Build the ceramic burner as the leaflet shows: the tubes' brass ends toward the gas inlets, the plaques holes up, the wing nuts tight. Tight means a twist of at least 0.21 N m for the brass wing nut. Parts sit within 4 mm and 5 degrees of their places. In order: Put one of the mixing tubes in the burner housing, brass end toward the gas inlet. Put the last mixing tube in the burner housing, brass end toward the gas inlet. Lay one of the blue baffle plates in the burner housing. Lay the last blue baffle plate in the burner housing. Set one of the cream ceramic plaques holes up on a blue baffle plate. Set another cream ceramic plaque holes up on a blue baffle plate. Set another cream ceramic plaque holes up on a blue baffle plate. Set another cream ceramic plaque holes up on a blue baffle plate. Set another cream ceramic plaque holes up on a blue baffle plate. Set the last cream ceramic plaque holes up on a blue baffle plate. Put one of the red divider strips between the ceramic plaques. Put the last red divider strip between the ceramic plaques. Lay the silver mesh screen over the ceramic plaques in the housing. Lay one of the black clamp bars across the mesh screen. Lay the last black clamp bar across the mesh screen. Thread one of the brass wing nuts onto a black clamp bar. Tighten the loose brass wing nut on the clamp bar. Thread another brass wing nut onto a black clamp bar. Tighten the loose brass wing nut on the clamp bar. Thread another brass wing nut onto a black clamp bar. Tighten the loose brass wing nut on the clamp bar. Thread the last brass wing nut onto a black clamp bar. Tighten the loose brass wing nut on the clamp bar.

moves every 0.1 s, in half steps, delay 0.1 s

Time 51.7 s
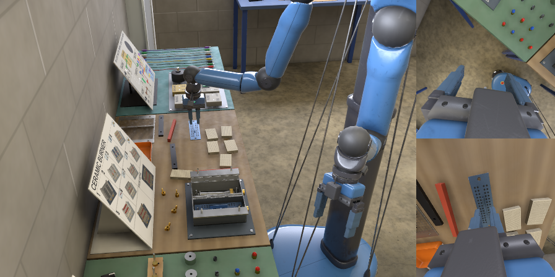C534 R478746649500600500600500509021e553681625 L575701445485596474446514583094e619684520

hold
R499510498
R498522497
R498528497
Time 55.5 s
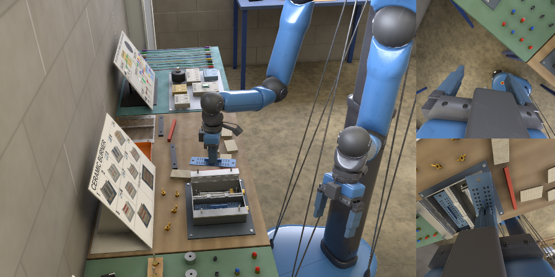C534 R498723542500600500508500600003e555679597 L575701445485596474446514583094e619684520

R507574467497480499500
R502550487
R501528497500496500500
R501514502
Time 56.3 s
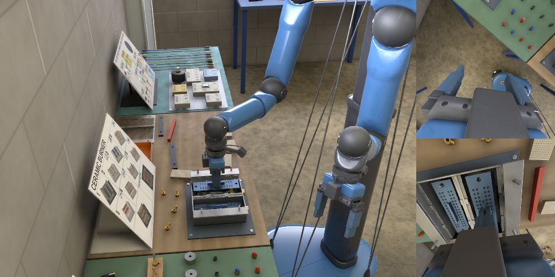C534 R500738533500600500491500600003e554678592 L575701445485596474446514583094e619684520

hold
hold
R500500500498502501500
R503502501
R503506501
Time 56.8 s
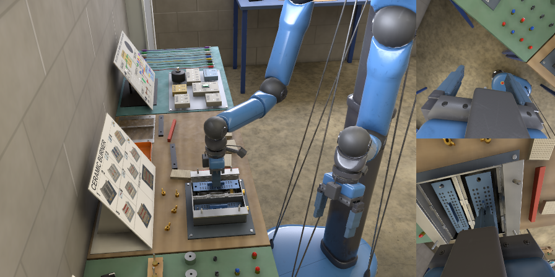C534 R500739533500600499492500600003e554678593 L575701445485596474446514583094e619684520

R500508500
R500508500
R500510500
R500510500
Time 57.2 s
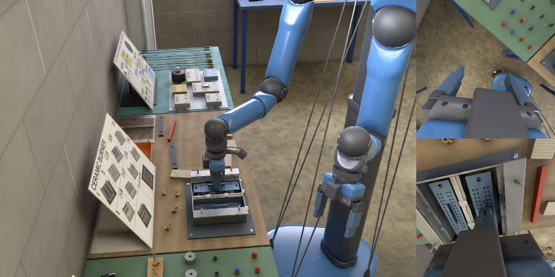C534 R500740533500600499492500600003e554678593 L575701445485596474446514583094e619684520

R500508500
R500508500
R500510500
R500510500
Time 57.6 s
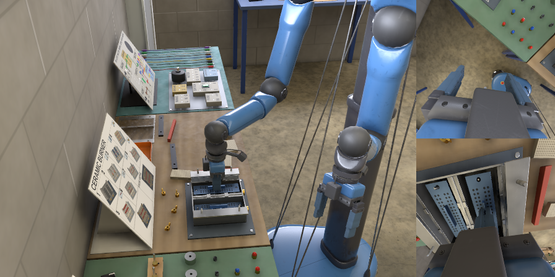C534 R500743533500600500492500600003e554678593 L575701445485596474446514583094e619684520

R500510500
R500508500
R501504502
hold
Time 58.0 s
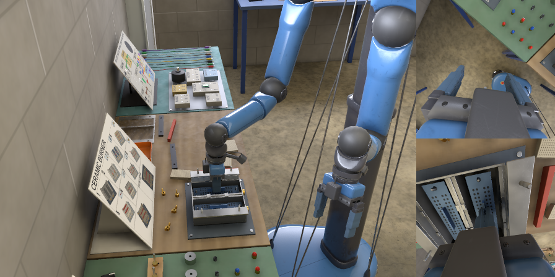C534 R500745533500600499492500600003e554678592 L575701445485596474446514583094e619684520

hold
R500500500500500500511
hold
hold
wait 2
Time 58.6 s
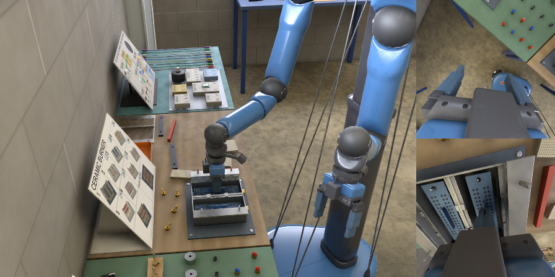C534 R500745533500600499492500600010e554678593 L575701445485596474446514583094e619684520

hold
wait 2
R500486500
R501466502500500500540
R501438506500494500540
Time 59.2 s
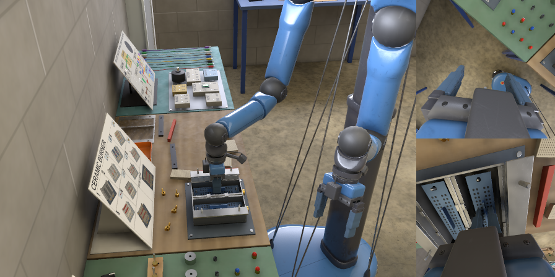C534 R500744533500600499492501600014e554678593 L575701445485596474446514583094e619684520

R503418517500486500540
R509426550500468500540
R515446585500450500540
R518468607502444499537
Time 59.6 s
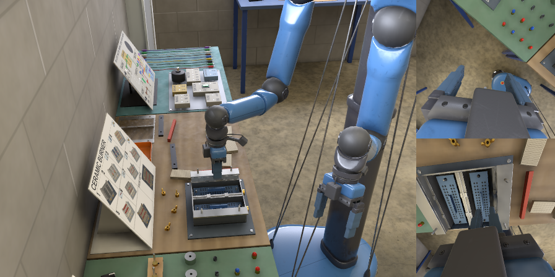C534 R501729538499600499479501598025e556680597 L575701445485596475446514583094e619684520

R519486613503442501500
R519498613503440501500
R518504611502440499500
R520510610502440499500
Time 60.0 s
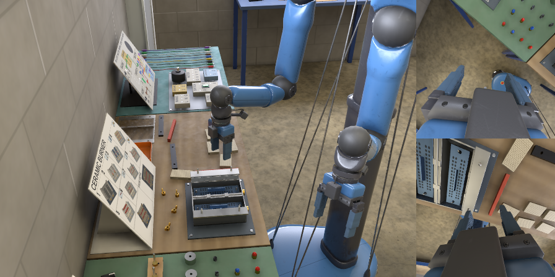C534 R505724562499600499439500579062e567684611 L575700445485596474446514583094e619684520

R521516612503440501500
R523524611503440501500
R523532606503440501500
R523542604503440501500
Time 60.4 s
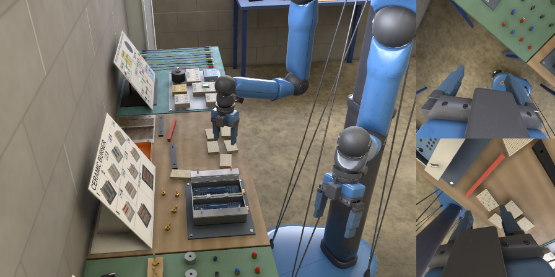C534 R510728586500600499410500544062e581684620 L575701445485596474446514583094e619684520

R524552597502440499500
R522560584502444499500
R517562568501452502500
R510552543501468502500
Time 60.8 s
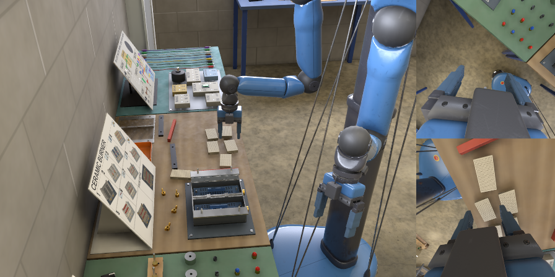C534 R515738607501600499400501501062e594683620 L575700445485596474446514583094e619684520

R504536520503482501500
R502518508
R502506503
hold
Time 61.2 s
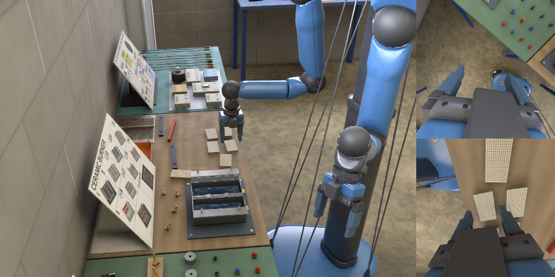C534 R517747613500600499401500485062e596682619 L575701445485596474446514583094e619684520

hold
hold
R500508500
R500518500
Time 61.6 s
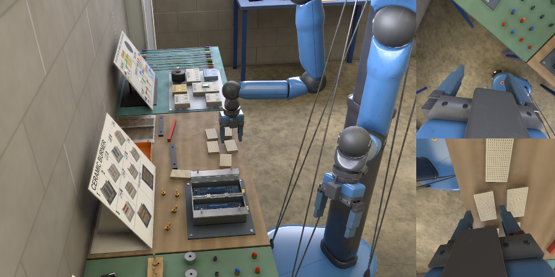C534 R517747613500600500401500485062e596682619 L575701445485596474446514583094e619684520

R498524501
R498526501
R500522500
R502514499
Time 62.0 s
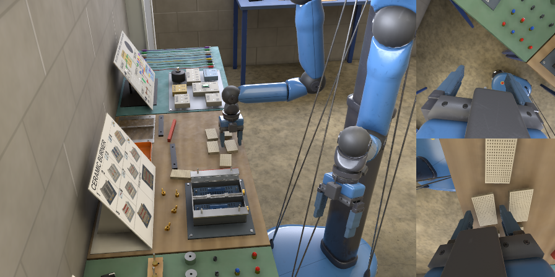C534 R517752613500600500401500485062e595682619 L575701445485596474446514583094e619684520

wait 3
R500500500500500500460
R500500500500500500460
R500500500500500500460
hold
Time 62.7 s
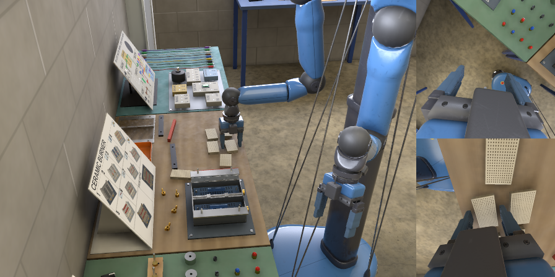C534 R517754613500600500401500485062e595682619 L575701445485596474446514583094e619684520

R501500502500500500460
R501500502500500500490
R500490500500500500490
R500476500500500500490
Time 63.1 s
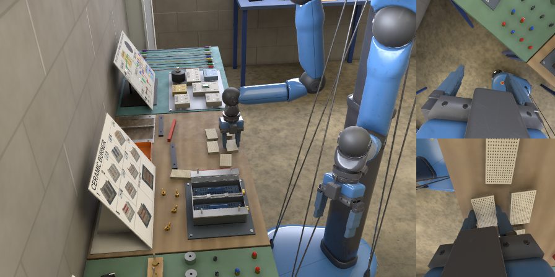C534 R517753613500600500401500485045e596682619 L575701445485596474446514583094e619684520

R499454487
R497430463
R493420435
R491424409499502498500
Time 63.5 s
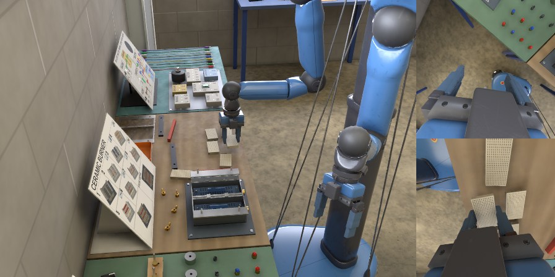C534 R516744609500600500401500485045e596682620 L575700445485596474446514583094e619684520

R491432393
R492442383497502499500
R495454377497504499500
R498464373
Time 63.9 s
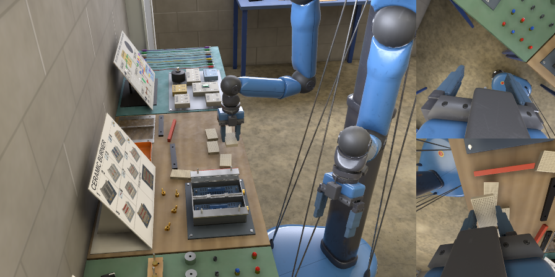C534 R515729587500600500401500486045e585684622 L575700445485596474446514583094e619684520

R501474371499502498500
R503482370
R505490369498502501500
R507496368498504501500
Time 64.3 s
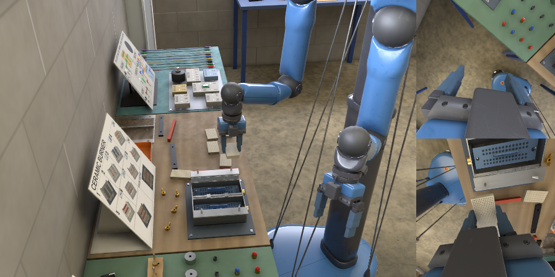C534 R515723559500600501401500488045e570684612 L575700445485596474446514583094e619684520

R508500367
R508506367497502499500
R507520377497504499500
R507538393
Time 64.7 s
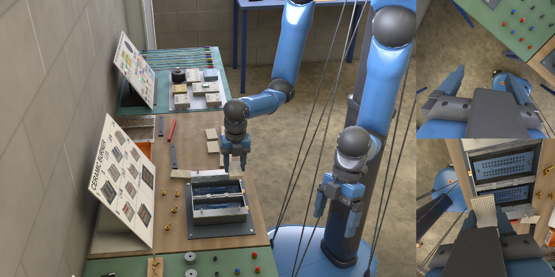C534 R516723530500600500400500490045e560680594 L575700445485596474446514583094e619684520

R505542422
R503536460
R501524486
R501512497
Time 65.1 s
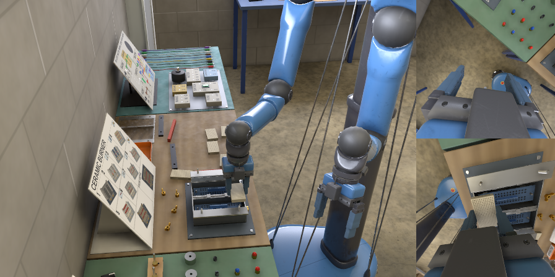C534 R517731513500600500400500491045e556675583 L575701445485596474446514583094e619684520

R500504500
R500502500
hold
hold
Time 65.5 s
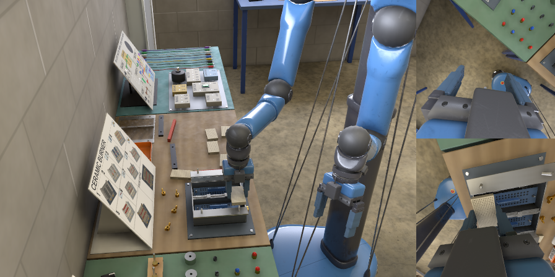C534 R517733513500600499400500491045e556675583 L575700445485596474446514583094e619684520

hold
hold
hold
R498502501500502500500
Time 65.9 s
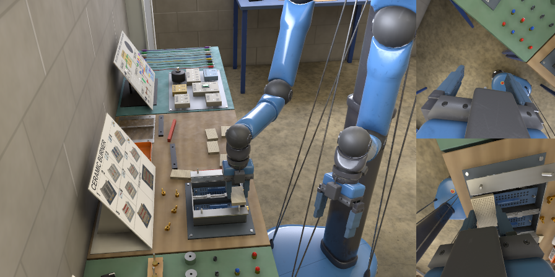C534 R517733512500600500400500491045e556675582 L575701445485596474446514583094e619684520

R498506501
R498508501
R500508500
R500510500
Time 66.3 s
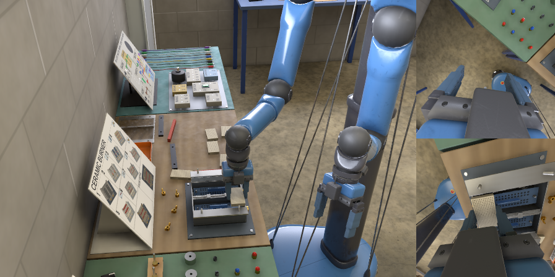C534 R517735513500600500400500492045e556675582 L575701445485596474446514583094e619684520

R500510500
R500510500
R500508500
R500508500
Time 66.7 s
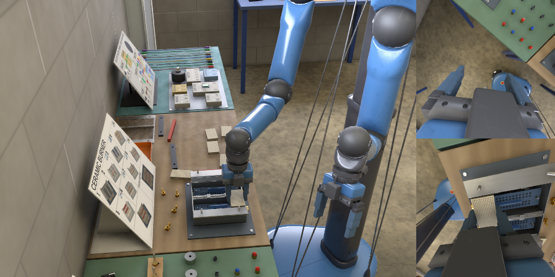C534 R517737513500600500400500492045e556675582 L575701445485596474446514583094e619684520

R500510500
R500510500
R501508502
R500506500
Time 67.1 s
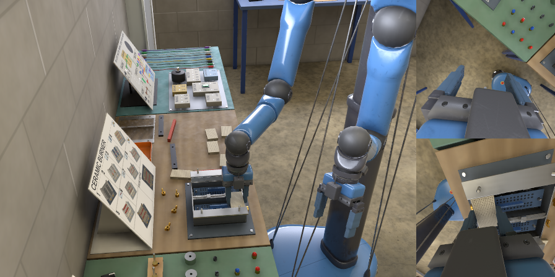C534 R517739513500600500400500492045e556675582 L575701445485596474446514583094e619684520

R501508502
R500500500500500500500
hold
hold
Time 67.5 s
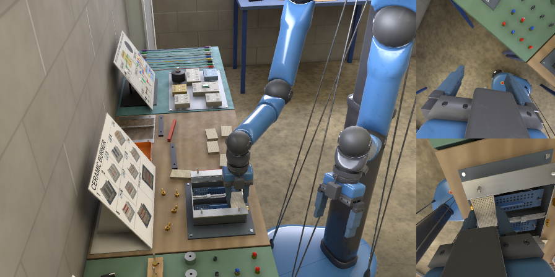C534 R517739513499600500400499492045e556675582 L575701445485596474446514583094e619684520

hold
hold
hold
hold
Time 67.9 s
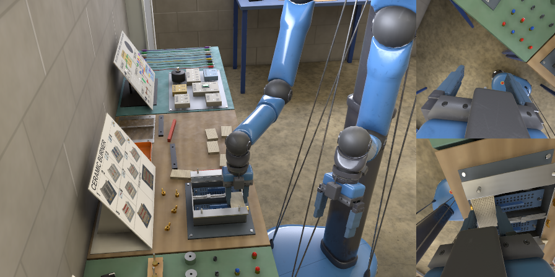C534 R517739513500600500400500492045e556675582 L575701445485596474446514583094e619684520

hold
R500498500
hold
R500500500
R501504502
R501506502
hold
R501506502499500498510
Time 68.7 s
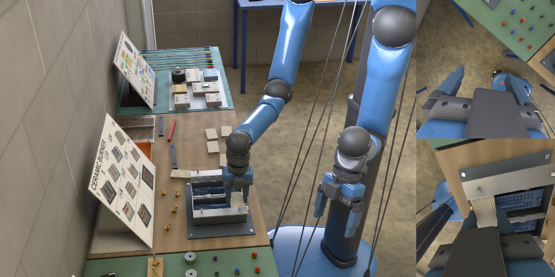C534 R517739513499600500400499492045e556675582 L575700445485596474446514583094e619684520

R501506502501500497505
hold
hold
hold
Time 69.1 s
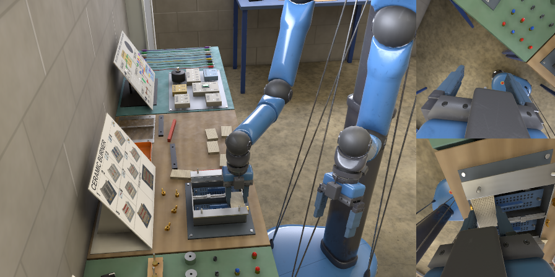C534 R517739513499600500400499492046e556675582 L575701445485596474446514583094e619684520

hold
hold
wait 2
R502500499
R504500500
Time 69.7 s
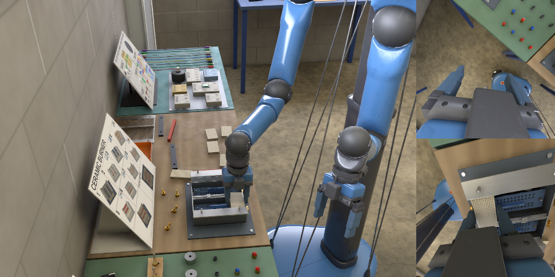C534 R517740513500600500400500492050e556675582 L575700445485596474446514583094e619684520

R504500500
R504500500
hold
hold
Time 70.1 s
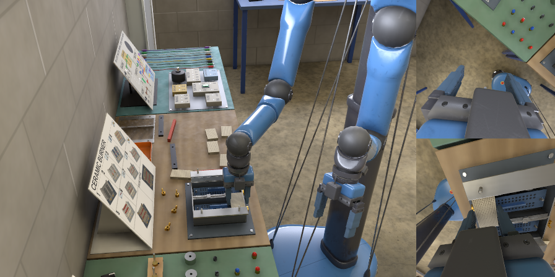C534 R518740513500600500400500492050e557675582 L575701445485596474446514583094e619684520

R501496502
R501484502
R500468504500500500510
R496446525
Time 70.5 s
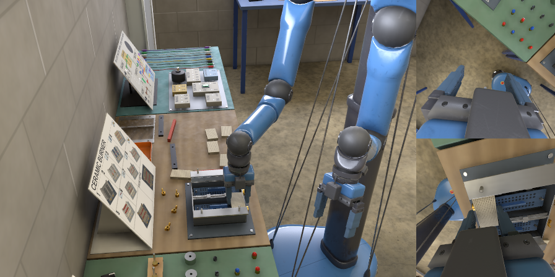C534 R518739513500600500400500492050e557675583 L575701445485596474446514583094e619684520

R493432552500502500500
R488446585
R483466613500502500500
R481484625
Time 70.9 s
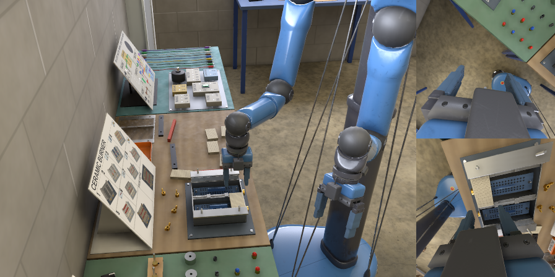C534 R516726524500600499400500493060e559679591 L575701445485596475446514583094e619684520

R480494628502502499500
R482500627502502499500
R482502627
R483502629503502501500
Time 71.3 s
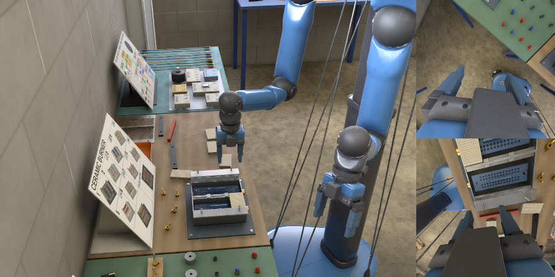C534 R512724551500600499400500494060e567683608 L575700445485596474446514583094e619684520

R484504628503504501500
R489508628
R491514628
R495518626503502501500
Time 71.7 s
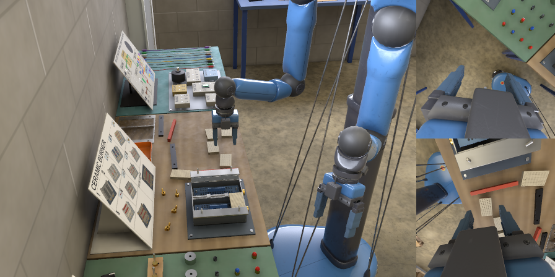C534 R509725583500600499400500496060e580684619 L575701445485596474446514583094e619684520

R499522626503504501500
R504528626
R510534625502502499500
R514540623
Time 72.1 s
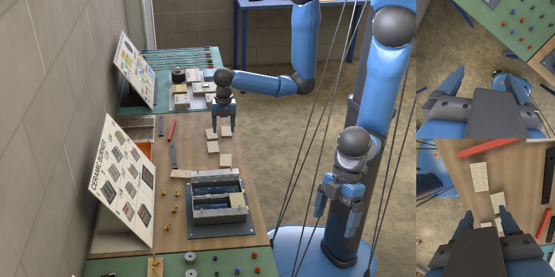C534 R509730611500600499400500498060e588684618 L575701445485596474446514583094e619684520

R513544618503502501500
R514548607
R512552592503502501500
R509546561
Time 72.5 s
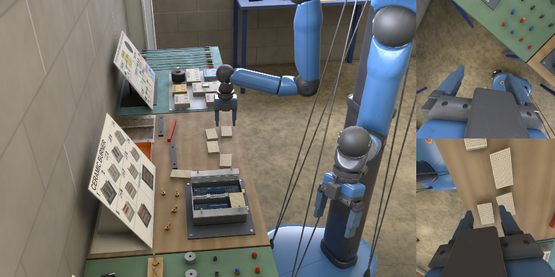C534 R512739633500600498400500499060e589683614 L575700445485596474446514583094e619684520

R504534532
R501518513
hold
hold
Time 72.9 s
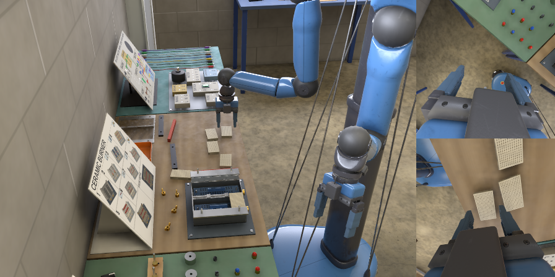C534 R513746641500600499400500500060e587684613 L575700445485596474446514583094e619684520

hold
hold
R499510498
R500520496500502500500
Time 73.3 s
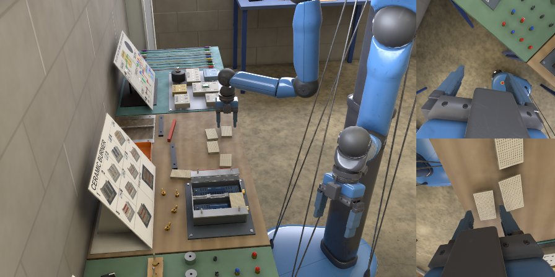C534 R513747641500600500400500500060e588684613 L575701445485596474446514583094e619684520

R499526498
R500528500
R500522500
R500514500
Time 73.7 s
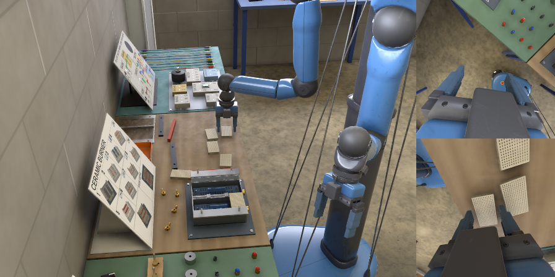C534 R513753641500600499400500501060e587684613 L575701445485596474446514583094e619684520

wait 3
R500500500500500500460
R500500500500500500460
R500500500500500500460
hold
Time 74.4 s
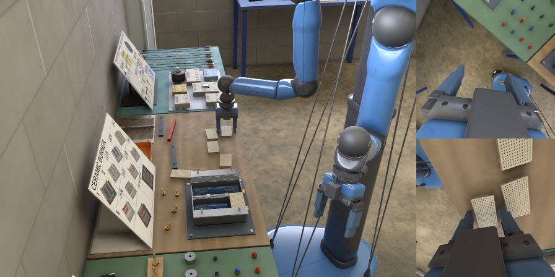C534 R513754641500600499400500501060e587684613 L575701445485596474446514583094e619684520

R500500500500500500460
R500500500500500500460
R500500500500500500490
R500500500500500500490
R500492500500500500490
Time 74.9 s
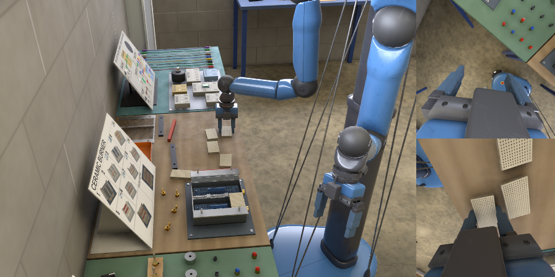C534 R513754641500600499400500501045e587684613 L575701445485596474446514583094e619684520

R500476500
R498454485
R494434460
R489428431500498500500
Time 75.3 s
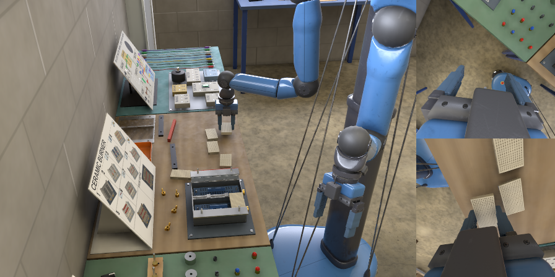C534 R512746638500600500400500501045e588684613 L575700445485596474446514583094e619684520

R486432405500496500500
R483440388
R482448382
R481456380497498499500
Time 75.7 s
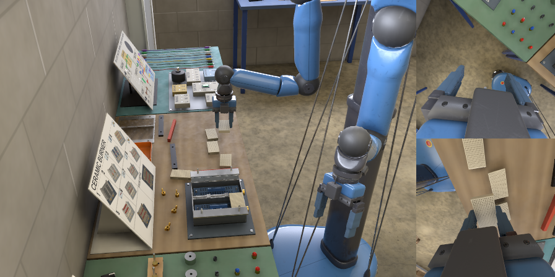C534 R509732617499600501400499499045e589683617 L575701445485596474446514583094e619684520

R482462377497496499500
R487470374
R491476372497498499500
R490482371
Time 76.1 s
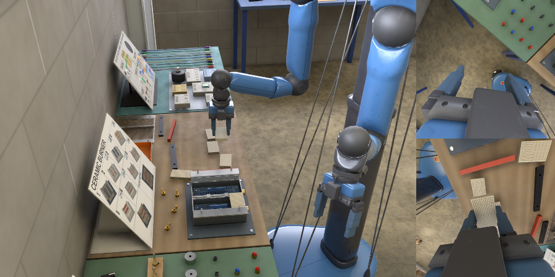C534 R506724590500600501400500497045e580684619 L575700445485596474446514583094e619684520

R491488370499498498500
R494494370499496498500
R495498368
R495500368
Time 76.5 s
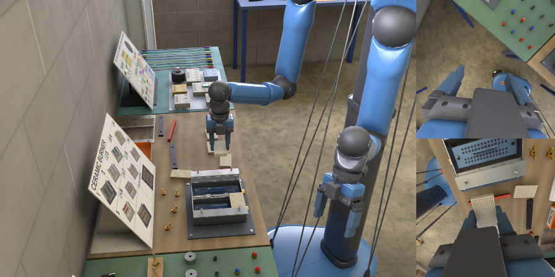C534 R504722561500600501400500495045e566684610 L575701445485596474446514583094e619684520

R496500369498498501500
R496502369498496501500
R494508370
R495520379497498499500
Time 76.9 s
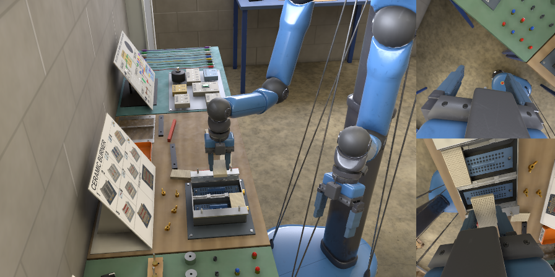C534 R503723532500600501400500493045e555679594 L575700445485596474446514583094e619684520

R495536393
R498542423
R499536462498498501500
R499524487
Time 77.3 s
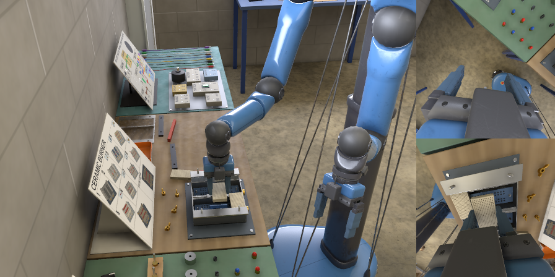C534 R502731512500600501400500492045e548671578 L575701445485596474446514583094e619684520

R498512497
R500506500
hold
hold
